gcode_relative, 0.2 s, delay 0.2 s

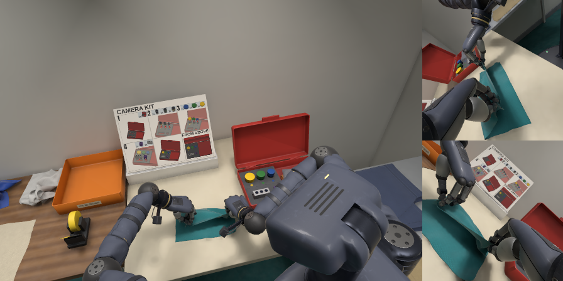R 504 -13 58, 33 -2 -94, 94 2 33, 0, tips 13 44 124, 21 52 126, 2 47 125, -13 47 122, -28 49 109. L 549 159 50, 0 0 -100, 19 98 0, 0, tips 15 -48 121, 22 -58 126, 3 -56 125, -13 -52 122, -28 -53 109. Base. Camera -77 249 977, 72 -26 -64, -39 -92 -7

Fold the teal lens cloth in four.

T1 G91 G1 X-11.1 Y3.4 Z-7.3 A0.1 B-0.9 C-0.3 S0.0
T2 G91 G1 X-7.6 Y2.9 Z-6.8 A0.4 B0.2 C-0.4 S0.0
